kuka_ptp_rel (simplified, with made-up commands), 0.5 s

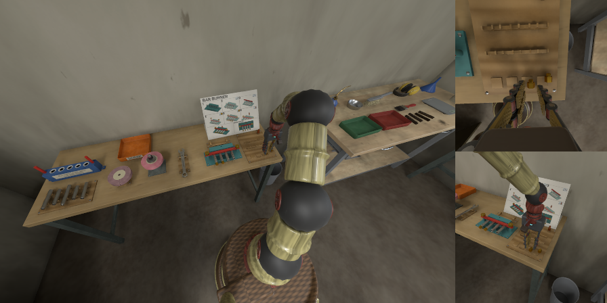R joints 32 20 32 83 1 44 -28, 548 -320 58, 1 0 -100, -8 -100 0, 27. Torso joints 213. Camera 48 160 841, 58 -23 -78, -36 -93 0

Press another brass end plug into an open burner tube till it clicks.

PTP_REL {A1 -0.04, A2 0.45, A3 0.29, A4 -0.11, A5 0.01, A6 -0.62, A7 0.03}
